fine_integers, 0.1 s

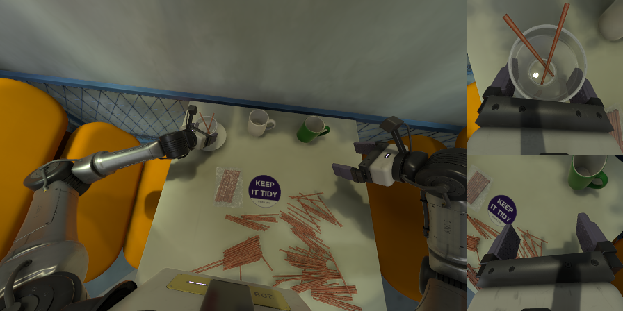R 412 -294 209, 40 46 -79, 75 -66 -1, 94. L 512 169 67, 68 -28 -67, -39 -92 0, 81. Camera 215 8 622, 36 5 -93, 14 -99 0
41218,-29404,20872,-25015,-11153,-8396,9400,51198,16949,6688,26852,-5396,11839,8062

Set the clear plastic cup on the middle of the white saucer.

41218,-29406,20876,-25014,-11152,-8397,9400,51197,16948,6187,26845,-5396,11853,9362
